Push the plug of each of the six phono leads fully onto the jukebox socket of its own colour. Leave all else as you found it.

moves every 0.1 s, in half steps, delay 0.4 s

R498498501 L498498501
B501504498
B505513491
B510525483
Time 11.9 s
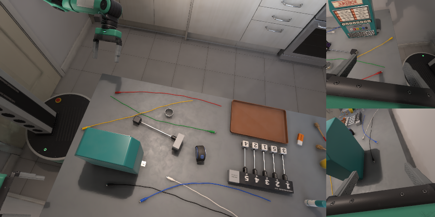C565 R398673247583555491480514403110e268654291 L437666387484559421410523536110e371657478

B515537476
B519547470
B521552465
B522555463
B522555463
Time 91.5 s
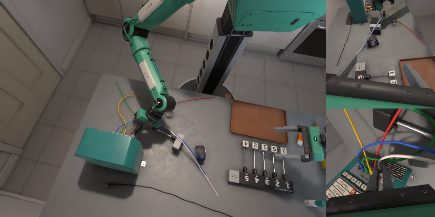C565 R469701311436568463576563483010e471651418 L608666293421559517537523590110e700657359

R497498484491494502500
R498498488
R502498496
hold
hold
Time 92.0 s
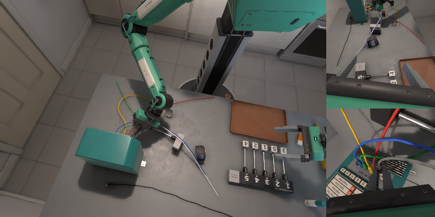C565 R468701307439561450576562483010e470649421 L608666294421559517537523590110e700657359

hold
hold
R499498498
R499498496
R499498496
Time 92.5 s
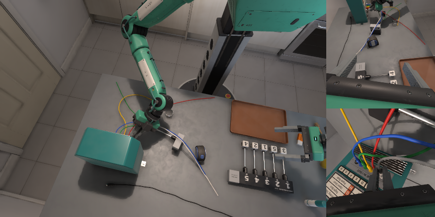C565 R468701307439561450576562482010e470649420 L608666293421559517537523590110e700657359

R499498493
R499496490
R499496490
hold
R499498496
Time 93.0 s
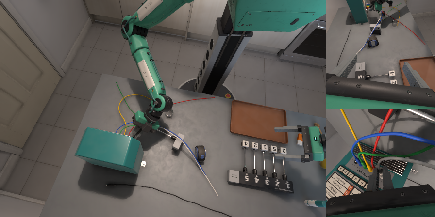C565 R468701305439561450576562482010e471650419 L608666293421559517537523590110e700657359

hold
hold
R499496496503498516500
R498496494506500532500
R498498491507500536500e517518467
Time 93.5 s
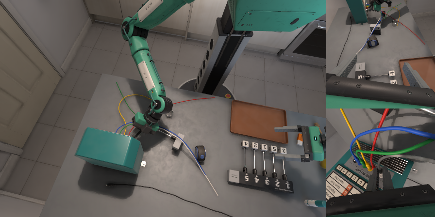C565 R467701304439561450576562482010e471650418 L608666293421559517537523590110e700657359

R499498490508500530500
R498496491502498509500
R498498491495498488500
R497498490492498478500
R497498490493498480500
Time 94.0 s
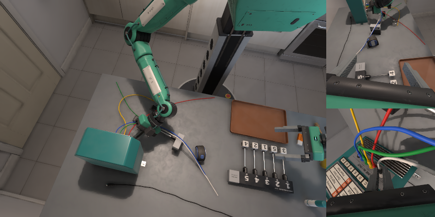C565 R467701303425548454559579486010e474654413 L608666294421559517537523590110e700657359

R498496488497498497500
R498496488500498516500
R497496487503498521500
R497496487504498520500
R499498490498498504500
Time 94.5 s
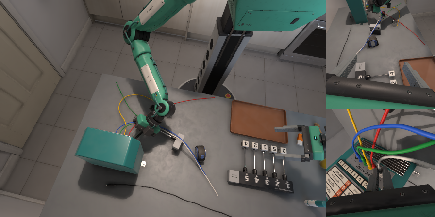C565 R467701303431555452568572484010e473652414 L608666294421559517537523590110e700657359

R499498490494498487500
R499498490493496477500
R498498488492496478500
R498496488496498495500
R498496488502498514500
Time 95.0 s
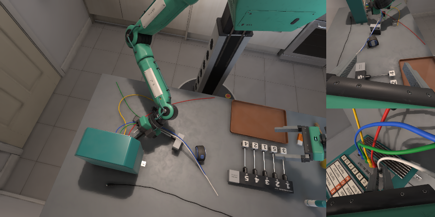C565 R467701302427550454562577485010e474654412 L608666294421559517537523590110e700657359

R498496488502498524500e507508478
R498496488503498521500
R498498488498498504500
R498498488494496487500
R499498493494496487500
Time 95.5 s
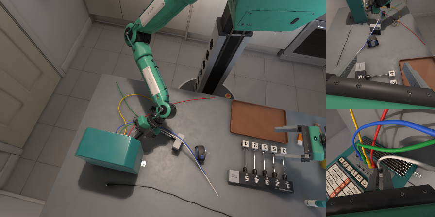C565 R467701302426549454561578486010e474654412 L608666293421559517537523590110e700657359

R500498497
R501498502
R501498504
hold
hold
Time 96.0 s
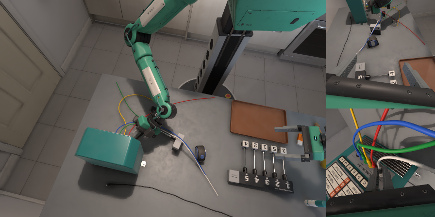C565 R467701302428551453564576485010e474653413 L608666293421559517537523590110e700657359

R500496497503500510500
R499496493505500522500
R498498491504500526500
R498498491503500521500
R498498491500498500500
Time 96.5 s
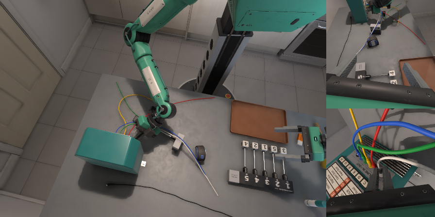C565 R467701302427549453561578486010e474653412 L608666293421559517537523590110e700657359

R497498490495498478500
R497498490491498468500
R497498490491498471500e481484508
R495498488496498495500e492494494
R497498487501498520500
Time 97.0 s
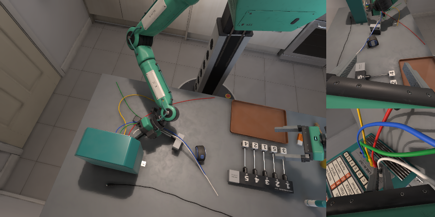C565 R467701302424546454557581487010e475655411 L608666294421559517537523590110e700657359

R495498485503498531500
R495498485503498529500
R495498485500498506500
R495498485495496478500
R495498485491496468500
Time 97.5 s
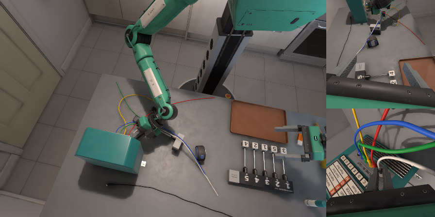C565 R467701302423544454555582487010e476655410 L608666294421559517537523590110e700657359

R495498488490498469500
R498498491492498481500
R499498496
R500498500
R500498503
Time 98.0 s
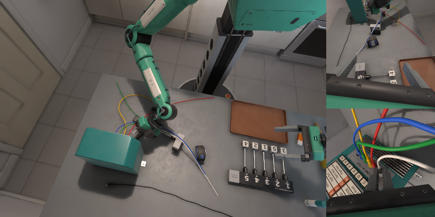C565 R467701301430554453566573485010e474653412 L608666294421559517537523590110e700657359

hold
hold
R501498502499500498516
hold
hold
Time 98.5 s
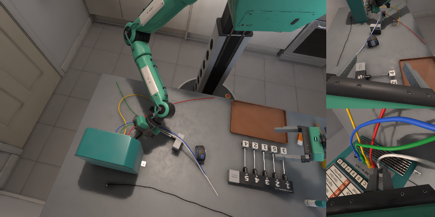C565 R467701301432555452568571484010e473653414 L608666293421559517537523590110e700657359

hold
R508490506
R519478516e493494504
R531466527500502500500
R541454536500506497500
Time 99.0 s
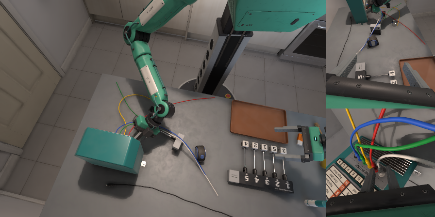C565 R467701301432555451569571484026e473653414 L608666293421559517537523590110e700657359

R557454536500512494500
R576466530502520490500
R582484504501524489500
R574502463500526487500
R559514437500530484500
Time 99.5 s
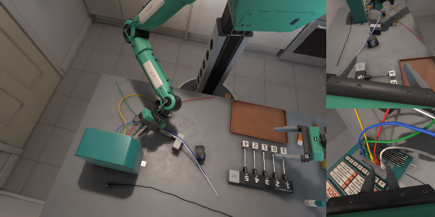C565 R476692308431557454570569481026e474653417 L608666293421559517537523590110e700657359

R541514428500532484500e580538397
R525508431499530483500
R514504436499530483500
R506504442496532483500
R501502446494532484500
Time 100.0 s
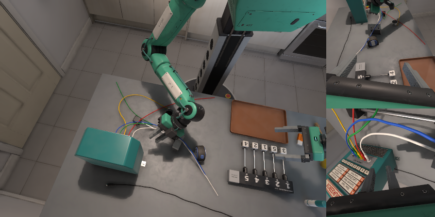C565 R493693298430566473571560462026e496667398 L608666293421559517537523590110e700657359

R498502452493530485500
R498502457493530485500
R497502460493530485500
R497500463491530487500
R497500466490530485500
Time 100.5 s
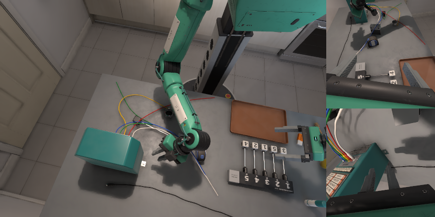C565 R495694282436576491564547439026e511669377 L608666293421559517537523590110e701657359

R497500469490530485500
R495502470490532488500
R495502470488532489500
R495502473488530489500
R495502475487530490500
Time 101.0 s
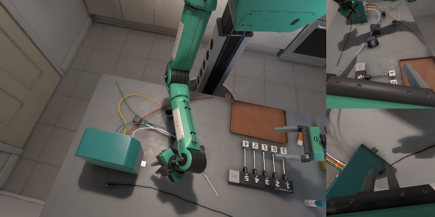C565 R493695271446584502548533419026e520665362 L608666293421559517537523590110e701657359

R494502474485532492500
R494502474485530492500
R495504478485530492500
R493506480485530492500
R493508482486528493500
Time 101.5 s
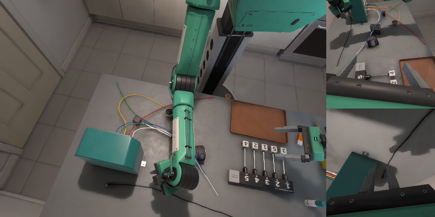C565 R492696263456590506523518404026e525660352 L608666293421559517537523590110e701657359

R494508484488524495500
R492512488489520496500
R491516489490516498500
R490522495494510500500
R490524498
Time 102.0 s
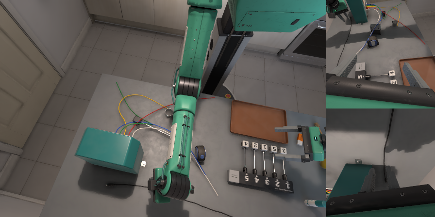C565 R490699257465593505497505400026e528656346 L608666293421559517537523590110e701657359

R490520501
hold
hold
hold
hold
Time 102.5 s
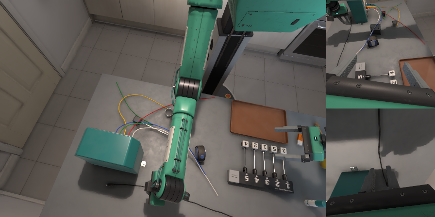C565 R487705255466594504489500401026e527655344 L608666293421559517537523590110e701657359

R495518504
R488538505500502500500
R485546505
R487542503499500498500
R488536505
R490530503
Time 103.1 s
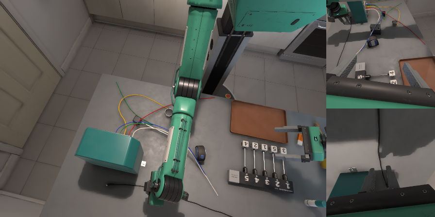C565 R486708255466594504489500401026e526655344 L608666293421559517537523590110e701657359

R491522502
R494514502
R494510502
hold
hold
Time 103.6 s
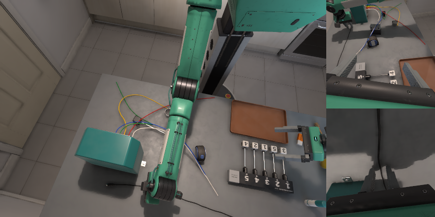C565 R483719256466594504489500401026e524654344 L608666293421559517537523590110e701657359

hold
R497504503
R500500503
R501498502
hold
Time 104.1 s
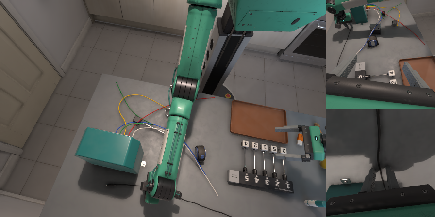C565 R483719256467594503489499401025e524654343 L609666294421559517537523590110e700657359

hold
hold
R500498503499500498474
hold
hold
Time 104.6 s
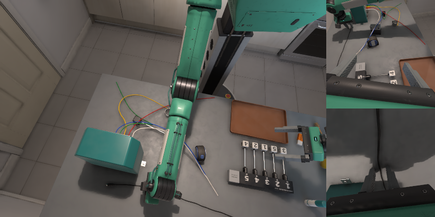C565 R483719256466594504489500401026e524654344 L608666293421559517537523590110e701657359

hold
R504498502
R516492500
R533486498
R550480497
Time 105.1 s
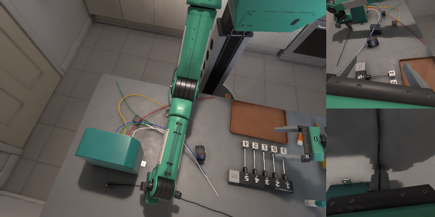C565 R483719256467594503489499401002e524655344 L608666293421559517537523590110e701657359

R564476495501500502500e527500495
R571478494e530498495
R573484496
R573492496
R574498494
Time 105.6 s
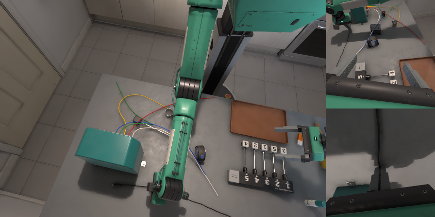C565 R493716254466594503489500401002e530656344 L608666293421559517537523590110e701657359

R571504494
R567508495
R560510496
R547510497
R537510497
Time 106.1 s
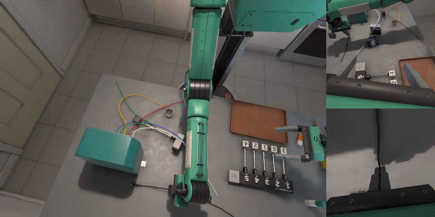C565 R513715252466594504488500401002e540655343 L608666293421559517537523590110e701657359

R528508499
R517504501
hold
hold
hold
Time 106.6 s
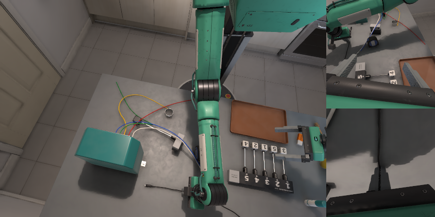C565 R526718251466594504489500401002e546653342 L608666293421559517537523590110e701657359

hold
hold
hold
R497498503
hold
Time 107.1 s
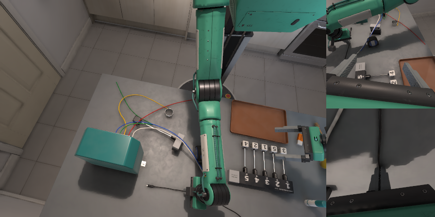C565 R527718251466594504489500401002e547653342 L608666293421559517537523590110e701657359

hold
hold
R500498503500500500520
hold
hold
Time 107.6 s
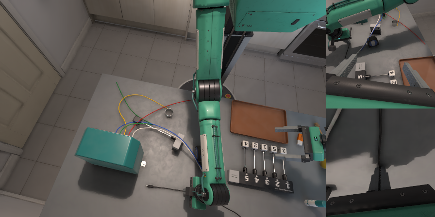C565 R526718251466594504489500401002e546653342 L608666293421559517537523590110e701657359

hold
R501494502
R504480502
R506464500
R497446500500500503500
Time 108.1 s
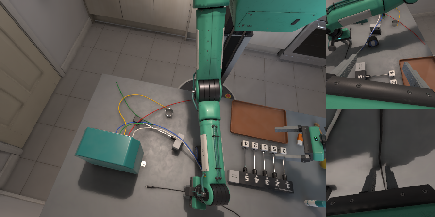C565 R526718251466594504489500401022e547653342 L608666293421559517537523590110e701657359

R482436500500500506500
R450446500502500509500
R419462501502500512500
R408474500500500513500
R410482506500500513500
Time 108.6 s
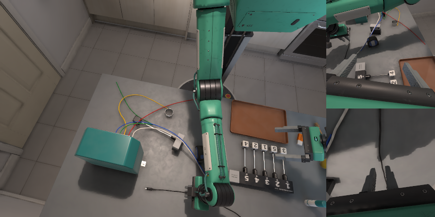C565 R526707250465593503489499401022e547654342 L609666293421559517537523590110e701657359

R423490518502500512500
R439500531502500512500
R455516525
R469530513501500504500
R477532507
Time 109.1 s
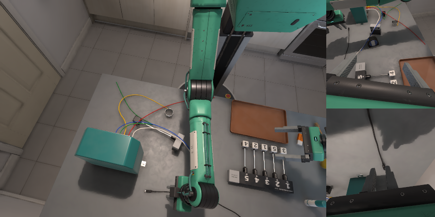C565 R503701252454589505489500401022e537655343 L608666293421559517537523590110e701657359

R484526503
hold
R500502503
hold
R500498503
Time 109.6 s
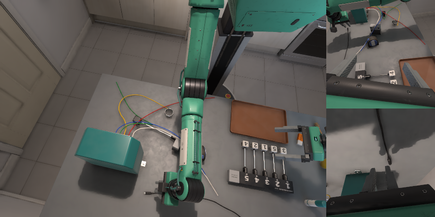C565 R495708255451587506489500401022e533656345 L608666293421559517537523590110e701657359

hold
hold
hold
hold
R500482487498492501500
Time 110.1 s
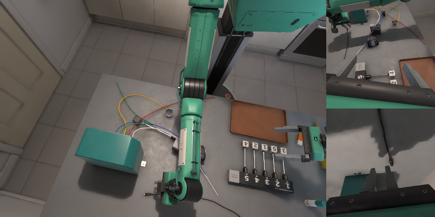C565 R495708255451587506489500401022e533657345 L608666293421559517537523590110e701657359

R498472473498486501500
R495486470498484501500
R492508475500486503500
R488518486500490503500
R488520495500494500500
